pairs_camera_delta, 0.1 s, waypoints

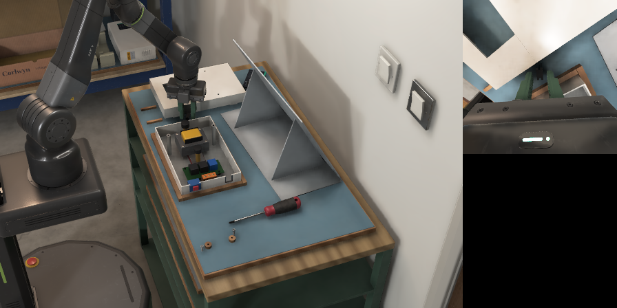R -134 -121 2128, -1 75 66, 99 12 -12, 25. Base. Camera 1370, 1 -75 -66

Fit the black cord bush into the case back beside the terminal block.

position x=+0 y=+6 z=+5 rotation rx=-0.2 ry=-0.2 rz=+0.3 grip=-25 | base forward=+0 left=+0 turn_left=+0.0
